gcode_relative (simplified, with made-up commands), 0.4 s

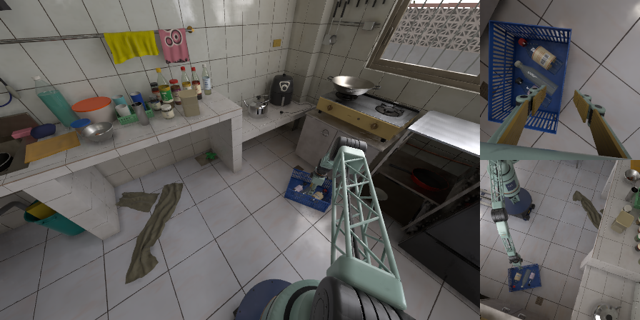R 871 -493 261, 8 -4 -100, -86 50 -9, 76. Base. Head -4 44. Camera 62 204 1450, 72 -5 -69, -7 -100 0

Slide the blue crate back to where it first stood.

G91 G1 X1.0 Y-1.3 Z82.4 A0.0 B0.0 C0.0 S90.0
